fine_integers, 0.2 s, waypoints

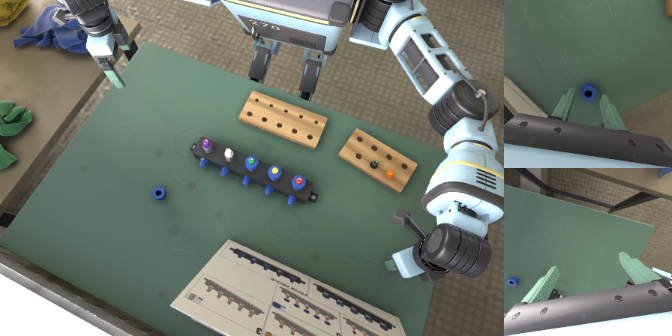R 421 -335 991, 0 0 -100, -93 -37 0, 110. L 654 447 887, 0 0 -100, -61 79 0, 46. Base. Camera 819 156 1628, -34 -13 -93, -32 95 -1
42061,-33471,99134,-25933,17676,7,11000,65428,44662,88748,10112,-29739,25,4627,0,0,0

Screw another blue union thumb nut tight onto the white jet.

42047,-33466,99147,-25936,17676,7,11000,65431,44651,87148,10633,-29567,-111,4627,-2,1,1
